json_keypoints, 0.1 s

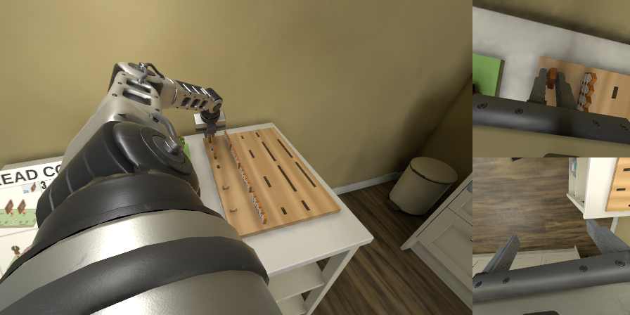R 401 46 348, 0 0 -100, 0 100 0, 110. L 296 777 56, 8 46 -88, 99 -17 0, 16. Base. Head 64 39. Camera 77 77 520, 34 70 -63, 90 -44 0
{"right": {"points": [401.1, 45.6, 467.5, 401.1, -19.4, 347.5, 401.2, 110.6, 347.5]}, "left": {"points": [287.1, 721.5, 162.5, 313.9, 773.8, 56.4, 278.5, 779.9, 56.5]}, "base": [0.0, 0.0, 0.000], "head": [1.118, 0.679]}

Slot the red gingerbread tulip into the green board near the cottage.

{"right": {"points": [401.2, 45.6, 467.5, 401.1, -19.3, 347.5, 401.2, 110.7, 347.5]}, "left": {"points": [287.7, 721.2, 162.8, 306.7, 774.9, 56.7, 286.6, 778.4, 56.8]}, "base": [-0.1, 0.0, 0.000]}
